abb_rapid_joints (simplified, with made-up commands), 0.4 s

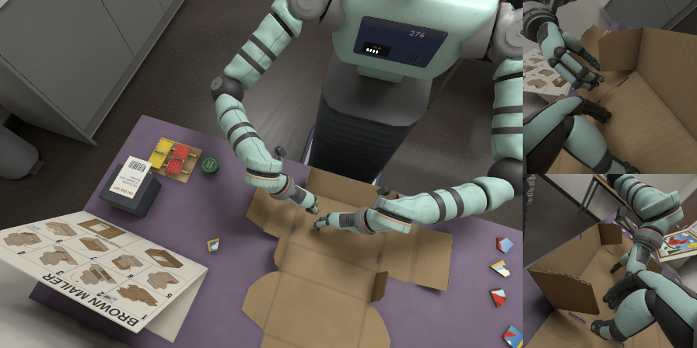R joints 55 42 -37 92 113 -92 -5, 497 -103 60, -13 0 -99, 16 99 -2, 28, tips 13 19 104, 18 60 105, 3 59 105. L joints 63 32 -55 86 91 -66 -3, 519 -3 14, 1 -2 -100, -25 97 -2, 77, tips 13 6 104, 18 -84 105, 4 -84 105. Torso joints 211. Base. Camera 768 -76 850, -36 -19 -91, -34 94 -6
T_ROB_R: MoveAbsJ [54.9,41.5,-37.1,92.1,112.5,-92.0,-5.0], v10, fine, tool0;
T_ROB_R: g_MoveTo 28.0;
T_ROB_R: Set_thumb [12.5,18.8,104.5];
T_ROB_R: Set_index [17.8,59.5,105.1];
T_ROB_R: Set_middle [3.0,59.4,105.4];
T_ROB_L: MoveAbsJ [62.8,32.4,-54.9,85.9,91.4,-66.2,-2.9], v10, fine, tool0;
T_ROB_L: g_MoveTo 77.0;
T_ROB_L: Set_thumb [13.0,5.6,103.5];
T_ROB_L: Set_index [18.1,-83.8,105.5];
T_ROB_L: Set_middle [3.7,-84.2,105.3];
Set_torso [211.0];
Set_base [0.0,0.0,0.0];

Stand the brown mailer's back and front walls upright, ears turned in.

T_ROB_R: MoveAbsJ [56.3,44.8,-34.6,98.3,107.9,-89.8,-2.6], v150, fine, tool0;
T_ROB_R: g_MoveTo 27.9;
T_ROB_R: Set_thumb [12.7,18.7,104.5];
T_ROB_R: Set_index [17.5,59.8,105.4];
T_ROB_R: Set_middle [2.6,59.6,105.4];
T_ROB_L: MoveAbsJ [62.9,31.8,-55.5,84.6,91.8,-66.8,-3.3], v20, fine, tool0;
T_ROB_L: g_MoveTo 74.2;
T_ROB_L: Set_thumb [12.4,4.2,104.2];
T_ROB_L: Set_index [18.2,-83.3,105.3];
T_ROB_L: Set_middle [3.7,-82.1,106.3];
